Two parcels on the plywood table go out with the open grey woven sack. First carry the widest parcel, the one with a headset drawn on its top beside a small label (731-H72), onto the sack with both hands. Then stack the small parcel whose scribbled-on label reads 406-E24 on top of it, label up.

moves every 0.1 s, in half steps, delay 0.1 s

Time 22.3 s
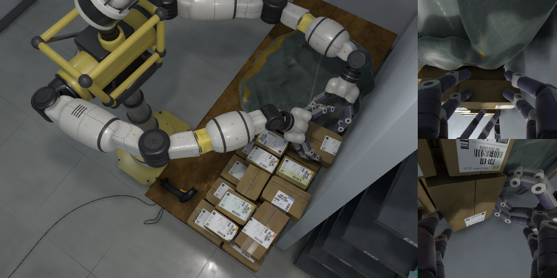C566 R606881421575565508529456585202t529374731i529617735m471617735r471384735e430822380 L619903445468579447586500449090t529558735i529443735m471442735r471558734e557839567

R505444516t500519507 L498444497
Rt500520507
R505498514t500520507
Rt501521507 L494500489
Rt501521507
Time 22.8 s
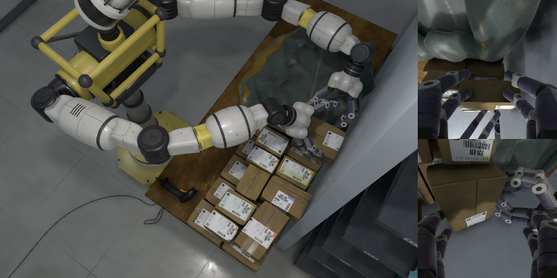C566 R607872421575566508530456585202t529378733i529617735m471617735r471384735e430817381 L620894446469579448586500449090t529558735i529443735m471442735r471558734e558834567

Rt501522507
Rt501522507 L493496488
Rt501523507
Rt501523506 Lr500501501
hold
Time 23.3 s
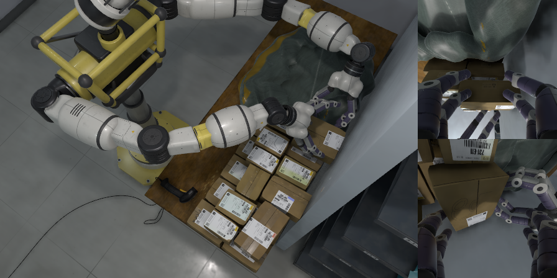C566 R606872421575566507530457585202t530381734i529617735m471617735r471384735e430817382 L620894446468579448586500449090t529558735i529443735m471442735r471558734e558834567

Rt500523506
hold
hold
Rt501522506e501534494
Re500552493
Re501562494
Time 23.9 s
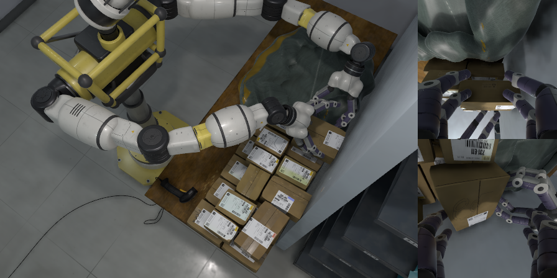C566 R606871421575566507530457585202t529383734i529617735m471617735r471384735e430818382 L620894446469579447586500449090t529558735i529443735m471442735r471558735e558834567

Re501560494
Rt501521507e502558499 Le499500496
Re502560503
R507496520507498492500e497556500 L494494489m500501500
R503476535506490485500e490544483 L500474503
